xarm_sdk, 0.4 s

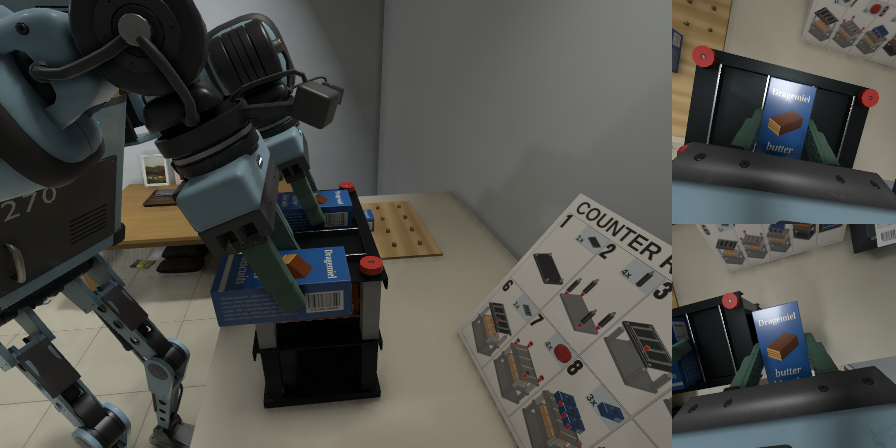R 688 -173 1110, 31 15 -94, 43 -90 -1, 55. L 628 23 1080, 31 15 -94, 43 -90 0, 55. Base. Camera 821 -407 1307, -30 82 -48, 94 34 -2
right.set_servo_cartesian([688.3, -173.4, 1110.4, -179.7, -20.4, 25.2])
right.set_gripper_position(422)
left.set_servo_cartesian([627.9, 23.4, 1079.9, -179.8, -20.0, 25.5])
left.set_gripper_position(423)
base.move(0.0, 0.0, 0.0)

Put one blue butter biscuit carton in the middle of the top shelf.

right.set_servo_cartesian([688.1, -173.4, 1110.7, -179.7, -20.4, 25.2])
right.set_gripper_position(404)
left.set_servo_cartesian([627.9, 23.4, 1073.5, -179.8, -20.0, 25.5])
left.set_gripper_position(404)
